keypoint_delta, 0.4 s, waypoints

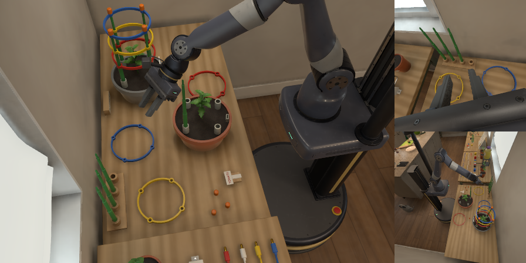R -164 846 659, -57 72 -39, -57 0 82, 32. Base. Camera 1213, -1 83 56, 100 1 0

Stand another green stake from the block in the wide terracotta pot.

R387579417507499494502500491
